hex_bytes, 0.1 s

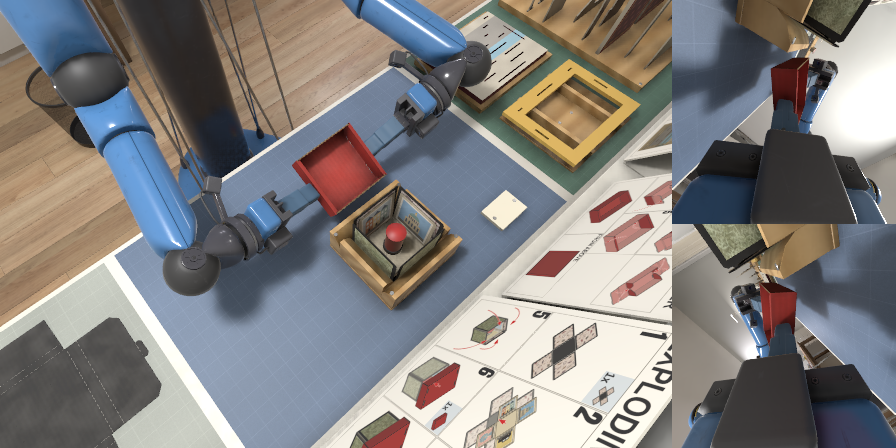R -51 607 359, 67 28 68, -38 92 0, 0. L 56 607 454, -77 29 -58, -6 -92 -38, 0. Base. Camera 694, -1 89 45, 100 1 0

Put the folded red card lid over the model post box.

7E57C27F98C17CD918FFF7E383F7F773C7CB6DEFFA800800800
